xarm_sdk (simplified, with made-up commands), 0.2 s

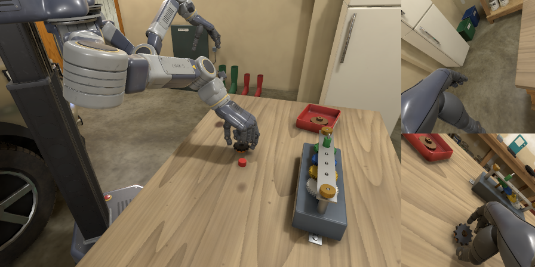R 453 -399 25, 1 -1 -100, 74 -67 2, 35, tips 15 13 124, 15 81 125, 6 44 74, -10 40 66, -21 39 59. L 542 133 187, 0 0 -100, -100 0 0, 96, tips 15 12 123, 21 -106 124, 4 -106 125, -13 -107 122, -28 -104 102. Base. Camera 174 -912 429, 25 81 -53, 95 -32 -5
right.set_servo_cartesian([452.9, -398.7, 25.4, 179.1, 0.2, 47.9])
right.set_gripper_position(307)
right.move_thumb(14.5, 12.7, 123.9)
right.move_index(15.1, 81.2, 125.4)
right.move_middle(6.1, 43.6, 74.2)
right.move_ring(-9.9, 40.3, 65.7)
right.move_little(-21.1, 39.4, 59.3)
left.set_servo_cartesian([541.7, 132.9, 186.9, 179.9, 0.2, -90.0])
left.set_gripper_position(850)
left.move_thumb(15.1, 12.0, 123.1)
left.move_index(21.1, -105.7, 124.2)
left.move_middle(4.0, -106.2, 125.3)
left.move_ring(-12.5, -106.9, 121.5)
left.move_little(-28.1, -104.4, 102.2)
base.move(0.0, 0.0, 0.0)

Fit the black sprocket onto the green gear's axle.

right.set_servo_cartesian([453.5, -398.3, 20.8, 179.1, 0.2, 47.9])
right.set_gripper_position(305)
right.move_thumb(14.6, 12.6, 123.9)
right.move_index(15.0, 80.9, 125.3)
right.move_middle(6.1, 43.6, 73.7)
right.move_ring(-10.0, 40.2, 65.3)
right.move_little(-21.0, 39.7, 59.2)
left.set_servo_cartesian([541.6, 133.1, 186.5, 179.9, 0.2, -90.0])
base.move(0.2, 0.0, 0.0)
